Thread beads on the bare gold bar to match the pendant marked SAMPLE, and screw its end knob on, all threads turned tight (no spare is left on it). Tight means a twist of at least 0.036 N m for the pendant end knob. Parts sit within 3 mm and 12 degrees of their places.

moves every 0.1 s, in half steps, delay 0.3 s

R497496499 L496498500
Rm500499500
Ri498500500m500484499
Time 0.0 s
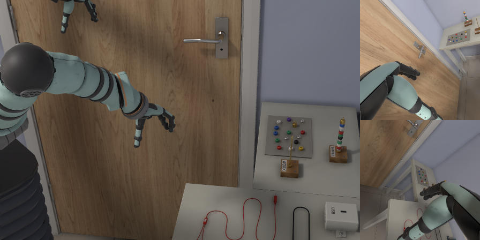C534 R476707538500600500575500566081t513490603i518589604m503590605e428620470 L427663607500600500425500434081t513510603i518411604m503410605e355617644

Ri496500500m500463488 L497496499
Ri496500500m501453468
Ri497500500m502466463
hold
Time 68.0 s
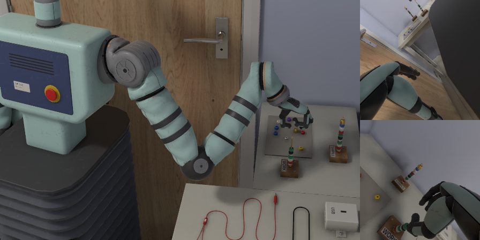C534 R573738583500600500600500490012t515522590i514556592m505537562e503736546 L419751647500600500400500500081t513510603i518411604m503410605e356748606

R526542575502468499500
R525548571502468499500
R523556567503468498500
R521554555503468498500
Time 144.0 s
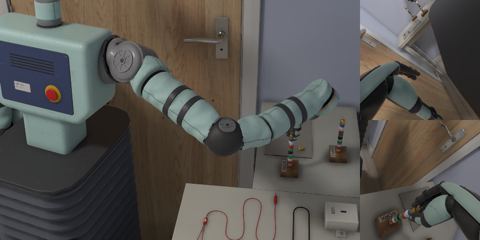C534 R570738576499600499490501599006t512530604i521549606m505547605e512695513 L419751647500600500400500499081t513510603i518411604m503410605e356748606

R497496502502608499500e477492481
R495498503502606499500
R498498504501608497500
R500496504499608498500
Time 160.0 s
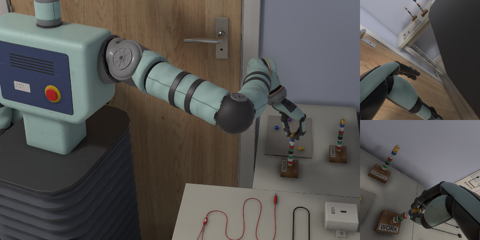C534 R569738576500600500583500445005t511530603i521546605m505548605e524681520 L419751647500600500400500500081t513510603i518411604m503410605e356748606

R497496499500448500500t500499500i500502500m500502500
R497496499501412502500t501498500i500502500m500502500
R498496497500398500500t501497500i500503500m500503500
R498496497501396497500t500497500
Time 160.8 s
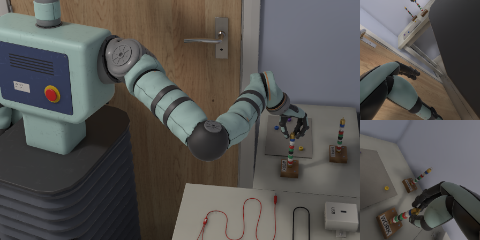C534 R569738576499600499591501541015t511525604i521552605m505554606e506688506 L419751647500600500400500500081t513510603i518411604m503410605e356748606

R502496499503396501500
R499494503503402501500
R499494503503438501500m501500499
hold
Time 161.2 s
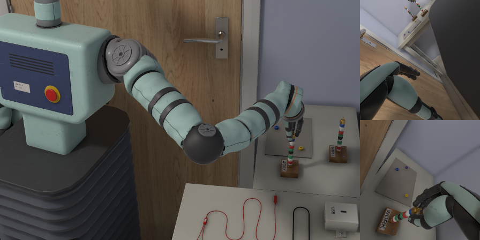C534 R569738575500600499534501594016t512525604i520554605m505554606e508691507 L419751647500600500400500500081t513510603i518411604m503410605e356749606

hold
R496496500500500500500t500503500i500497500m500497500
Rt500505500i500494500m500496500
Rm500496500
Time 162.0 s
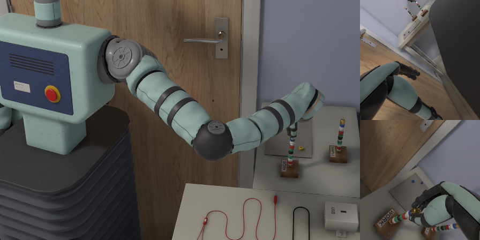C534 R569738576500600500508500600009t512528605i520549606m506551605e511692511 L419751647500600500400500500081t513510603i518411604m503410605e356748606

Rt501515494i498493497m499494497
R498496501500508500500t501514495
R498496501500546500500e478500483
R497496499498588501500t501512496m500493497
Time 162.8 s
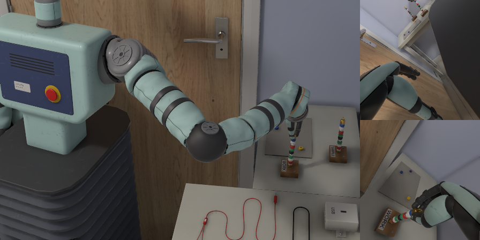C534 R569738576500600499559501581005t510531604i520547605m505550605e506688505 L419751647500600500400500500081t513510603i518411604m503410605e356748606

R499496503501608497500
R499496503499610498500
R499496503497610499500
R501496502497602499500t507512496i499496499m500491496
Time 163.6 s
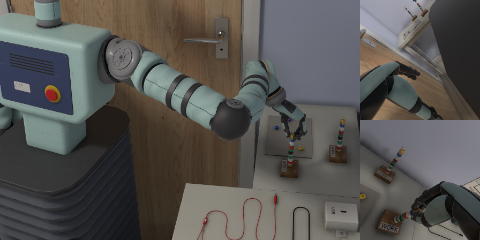C534 R569739576500600501584500446003t513532604i520544604m505551605e523682520 L419751647500600500400500500081t513510603i518411604m503410605e356749606

hold
Rt499508497i499498499m499491497
Rt496505498i500499499m499492497
Rt497503499m500494498
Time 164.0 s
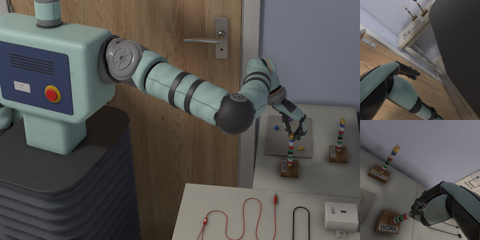C534 R569738576500600500583500445000t516534603i519543604m506551605e524681520 L419751647500600500400500500081t513510603i518411604m503410605e356749606

R497496499500498500500t500502499i500501500m501498499
R497496499500496500500t501501500m501501500
R497496499500492500500t501500500i500502501m500502500
R497496499499482498500t500499500i500503501m500502500
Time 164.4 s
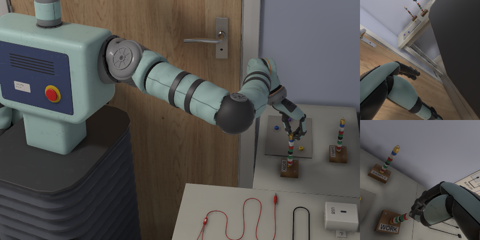C534 R569738576500600500583500445001t515533604i519542603m505550605e524681520 L419751647500600500400500500081t513510603i518411604m503410605e356749606

R497496499500448500500t500498499i500503500m500502499
R497498499501416502500t500497499i500503500m500503499
R496496498502402499500t500497500i501504500m500502500
R498496497501398497500t499498501i501504501m500500501
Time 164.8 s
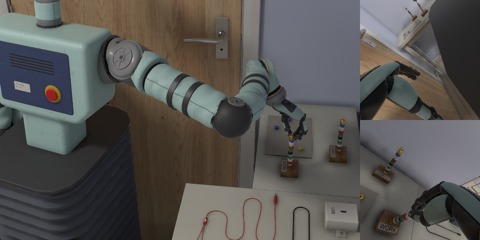C534 R569738576499600500593501464005t516531604i519545604m506553605e519685516 L419751647500600500400500500081t513510603i518411604m503410605e356749606

R498496497501396497500t498498501i500504501m500498500
R499496498502404499500i500503501
R502496499503442498500t499498500m500499500
Ri500502500
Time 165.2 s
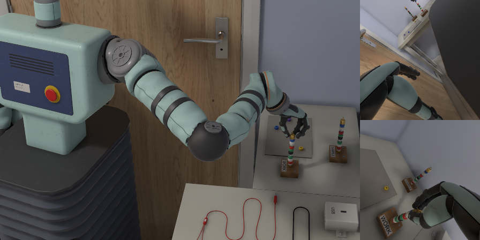C534 R569738576499600499596501529011t516528604i520549604m506555605e508690508 L419751647500600500400500500081t513510603i518411604m503410605e356749606

R498496501t499499500
R498496501500500500500t498501500i500499500m500498500
Rt498503501i500497501m500495500
hold
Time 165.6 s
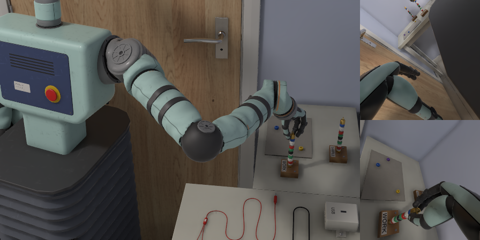C534 R569738576500600500579499561014t515527604i520552605m506553605e505687504 L419751647500600500400500500081t513510603i518411604m503410605e356749606

Rt500504500i500495500m500495500
Rt500500499i500494500m499500500
Rt500505498i500498499m499498499
Rt501512497i499497498m499496498
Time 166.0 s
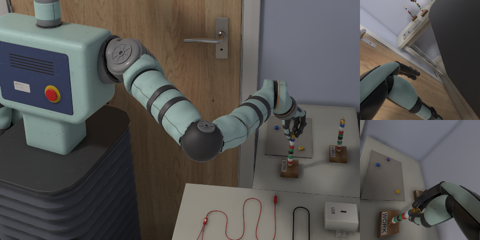C534 R569738576500600500579500561010t513528605i520550606m506550606e505687505 L419751647500600500400500500081t513510603i518411604m503410605e356749606

Rt501514497i499497498m500495498
R498496501500506500500t501511497i499495498
R496498500499544503500i499494498
R496498500499586503500m500494497
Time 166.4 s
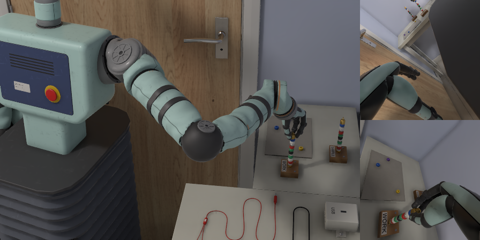C534 R569738576500600500579500561006t513530604i520549606m505549605e505687505 L419751647500600500400500500081t513510603i518411604m503410605e356749606

R498498504499606498500t502512496i499494498m500493497
R499498503499610498500t503513495i499494498m500492496
R501498502499610498500t504514495m499491496
R501496502497602499500t506514495
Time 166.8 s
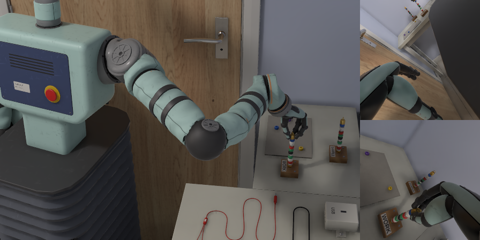C534 R569738576498600500598501522006t511530604i520548605m505550606e507688506 L419751647500600500400500499081t513510603i518411604m503410605e356749606

R500494500497562499500i498494498
R499494498497522499500t509513496
R497494499499504498500
hold
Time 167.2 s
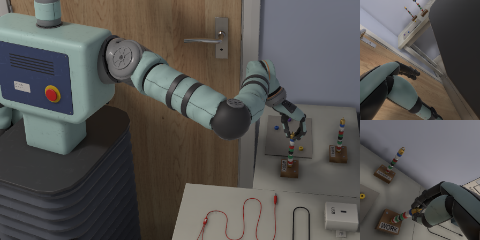C534 R569739576500600501584501446004t508532604i521547605m505550605e523682520 L419751647500600500400500500081t513510603i518411604m503410605e356749606

hold
R497494499500498500500t508510497i498495498m500493497
R497494499500496500500t503503499i499498499m500498499
R497496499500492500500t500499500i500501500m500501500
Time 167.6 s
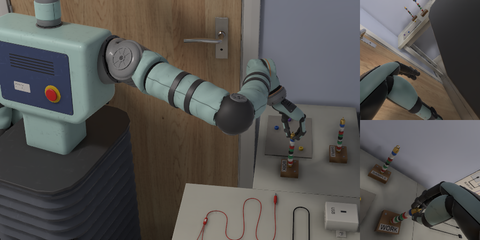C534 R569738576500600500583500445004t508532604i520547605m505550605e523681520 L419751647500600500400500500081t513510603i518411604m503410605e356749606

R497496499500484500500t500499500m500501500
R497496499500458500500t501499500i500502500m500502500
R497496499500430500500t501498500i500503500m500502500
R498496497500418500500t501496500i500504500m500504500
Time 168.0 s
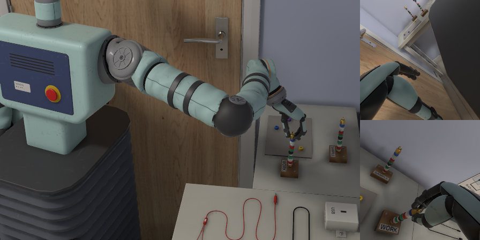C534 R569738576500600500587500451007t508530604i521548605m505551606e522683519 L419751647500600500400500500081t513510603i518411604m503410605e356749606

R498496497499416498500
R496496498501414497500t501497500i500503500m500500499
R499496498502420499500t503499500
R502496499502452499500
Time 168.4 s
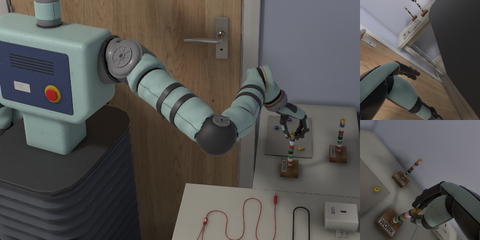C534 R569738576499600500600501499013t509527604i521552605m505554606e513689511 L419751647500600500400500500081t513510603i518411604m503410605e356749606

R500496500502484499500t503499500
hold
Rt501502500i499497500m501498500
Rt501504500i499495500m501496500
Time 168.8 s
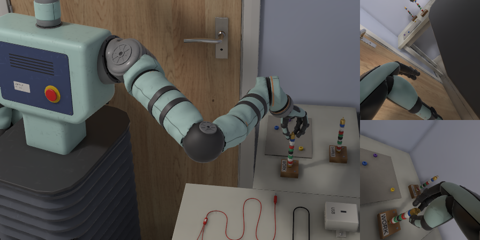C534 R569738576500600500590500544016t511525604i521554605m505554605e506689505 L419751647500600500400500500081t513510603i518411604m503410605e356749606

Ri500495500m500496500
Rt500503500i500495500m500495500
Rt500498500m500495500
Rt500499500i500499500m499500500
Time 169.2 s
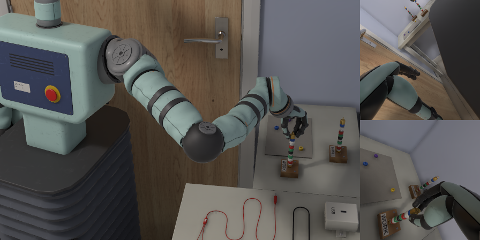C534 R569738576500600500590500544011t513527604i520551605m506551605e505689505 L419751647500600500400500500081t513510603i518411604m503410605e356749606

Rt501507498i499498499m500499499
Rt501514496i499496498m500497498
R498498501500506500500t502515495i499494497m500494497
R497500502500538500500t501513496
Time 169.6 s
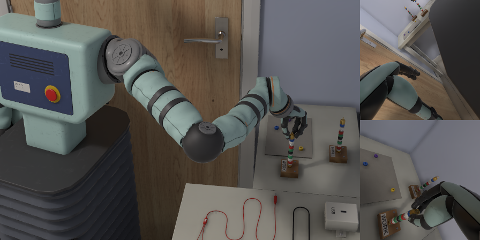C534 R569738576500600500590500544010t513526604i520548606m505549605e505689505 L419751647500600500400500500081t513510603i518411604m503410605e356749606

R496498500500572500500i498493498m499493497
R498498501500588500500i498493498
R501498502500592500500t504512496
R501498502498592501500t505513496i499494498
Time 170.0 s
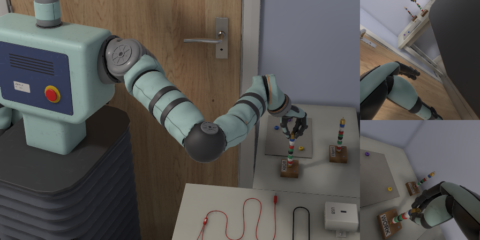C534 R569738576500600500597500525006t512530604i520547605m505549605e506689506 L419751647500600500400500500081t513510603i518411604m503410605e356749606

R498498501498586501500
R498496501497552499500
R499494498497518499500
Rt507512496i499496498m500491495
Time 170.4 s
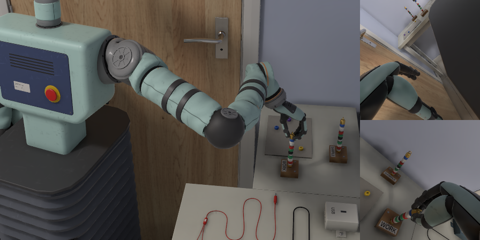C534 R569739576500600501587501451005t509530603i520546605m505549605e521685518 L419751647500600500400500500081t513510603i518411604m503410605e356749606

hold
Rt505509497i499497499m500493497
Rt501503499i499499500m500498499
R498496501500496500500t499500500i500501500m499500500
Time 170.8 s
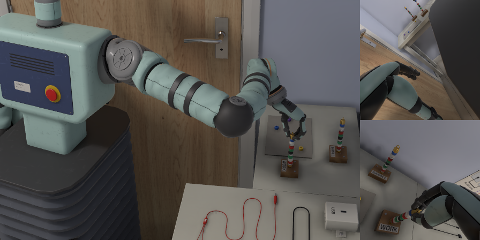C534 R569738576500600500583500445005t510530604i520545605m505550605e523683520 L419751647500600500400500500081t513510603i518411604m503410605e356749606

R497496499499492498500t500499500i500501500m499501500
R497496499499484498500t500498500i500502500m500502500
R497496499500456500500t501498500i500502500m500502500
R496496498501430502500t500497500i500503500m500503500
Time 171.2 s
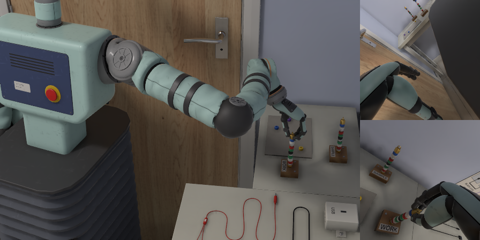C534 R569738576500600500585500447007t509529604i520546605m505551606e523683520 L419751647500600500400500500081t513510603i518411604m503410605e356749606

R496496498502418499500t500498500m500502500e438530450
R498496497501414497500t500500499
R499496498502414499500t500501500
R499498498502422499500
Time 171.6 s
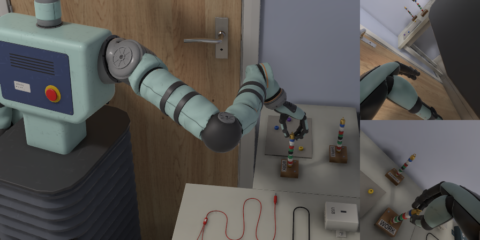C534 R569738576499600500600501491014t509526604i520550605m505554606e513690511 L419751647500600500400500500081t513510603i518411604m503410605e356748606

R500496500501452497500
hold
Rt501499500i500503500
Rt503501501i500498501m501496500
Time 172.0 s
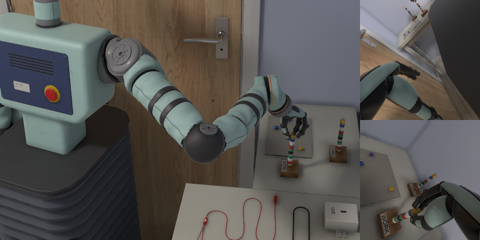C534 R569738576500600500591500541013t509526604i520550605m505554606e506689506 L419751647500600500400500500081t513510603i518411604m503410605e356748606

Rt503504501i500496501m501494500
Ri500495500m500494500
Rt501505500i500492499m500494499
Rt501503499i499497499m500498499
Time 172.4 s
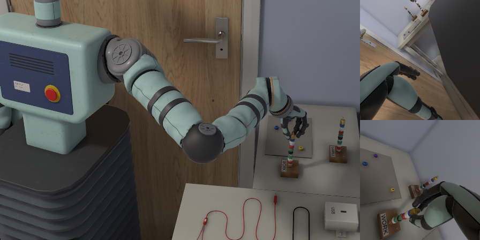C534 R569738576501600500590500544011t512527605i520550606m506551606e505689505 L419751647500600500400500500081t513510603i518411604m503410605e356748606

Rt501509497i498495498m500497498
Rt502515495i498494497m499495497
Rt502517494i498492497m499493497
R497496499500506500500
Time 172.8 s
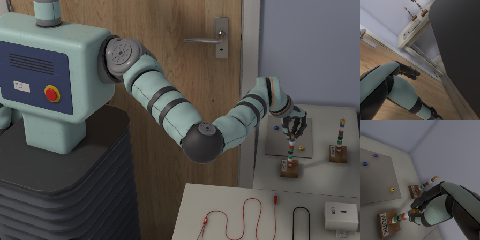C534 R569738576501600500590500544008t512528605i521547606m506549606e505689505 L419751647500600500400500500081t513510603i518411604m503410605e356748606

R496498500501538502500i498492497m500492496
R497498502500572500500
R499496503500588500500
R499496503500590500500
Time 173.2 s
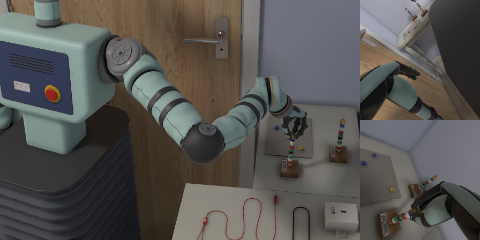C534 R569738576500600500595500532005t511530604i520547606m505549606e506690506 L419751647500600500400500500081t513510603i518411604m503410605e356748606

R499498503498590501500t507514495
R498498501497586499500
R500496500497552499500
R499494498497518499500t509514496m499490496
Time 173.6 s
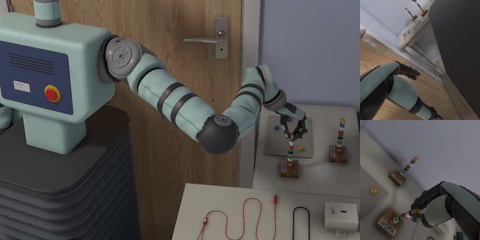C534 R569738576500600501597501474004t508531604i520545605m506550606e514689512 L419751647500600500400500500081t513510603i518411604m503410605e356748606

hold
R496494498500500500500t510514495m499490495
hold
Rt509511496i498496498m499492496
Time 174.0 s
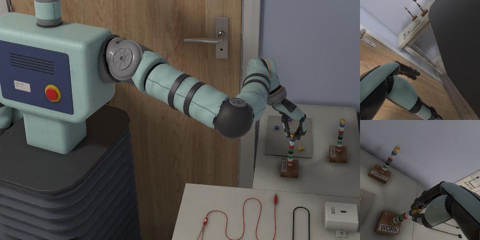C534 R569738576500600500583500444004t507531604i520545605m506550606e523684520 L419751647500600500400500500081t513510603i518411604m503410605e356748606

R498496501500498500500t503504499i499499499m499497499
R498494501500496500500t500499500i500501500m500501500
R497494499500496500500t500499500m500501500
R497496499500496500500t501499500i500501500m500502500
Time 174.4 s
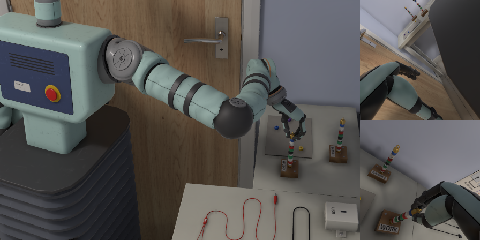C534 R569739576500600500584500445005t507531604i520545605m506550606e523684520 L419751647500600500400500500081t513510603i518411604m503410605e356748606

R497494499500494500500t501498500i500502500m500502500
R497488499500492500500t502495500i500507499m500505499
R497474499500486500500t504489500i500514499m500509499
R496460500500480500500t504492500i500511500m500506499
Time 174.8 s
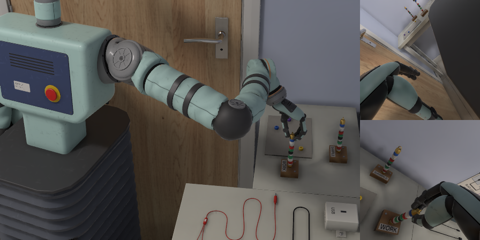C534 R569738576500600500586500449009t507528604i520548605m506553606e522684519 L419751647500600500400500500081t513510603i518411604m503410605e356748606

R487440501500478500500
R475424501500478500500t502499501m499500500
R453426502499478498500
R432440503500478500500
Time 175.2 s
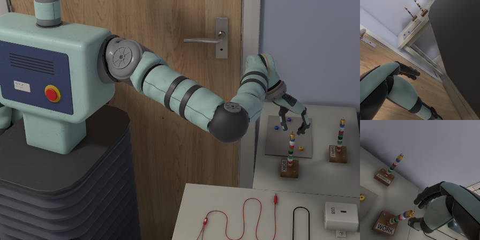C534 R568730576500600500592500461028t511519604i520560605m506560605e519684516 L419751647500600500400500500081t513510603i518411604m503410605e356748606

R432462503500478500500
R441480502500478500500
R464490502
R487496501499496503500
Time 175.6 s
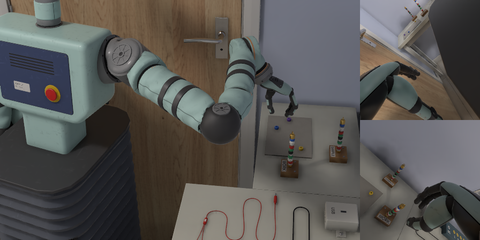C534 R556717577501600500597499477028t512519605i520560605m505560605e514681510 L419751647500600500400500500081t513510603i518411604m503410605e356748606

hold
hold
hold
hold
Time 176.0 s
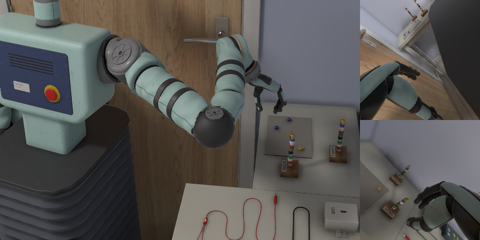C534 R552716577500600500599500484028t512519605i520560605m505560605e512681508 L419751647500600500400500500081t513510603i518411604m503410605e356748606

hold
hold
hold
hold
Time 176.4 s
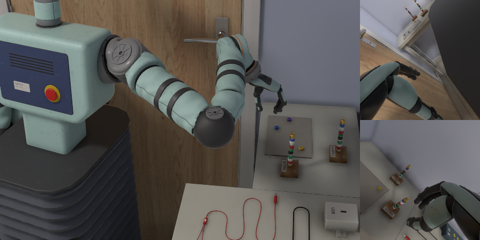C534 R552716577500600500599500483028t512519605i520560605m505560605e512681508 L419751647500600500400500500081t513510603i518411604m503410605e356748606

hold
hold
hold
hold
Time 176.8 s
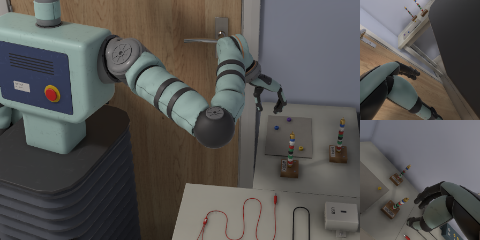C534 R552716577500600500599500483028t512519605i520560605m505560605e512681509 L419751647500600500400500500081t513510603i518411604m503410605e356748606

done
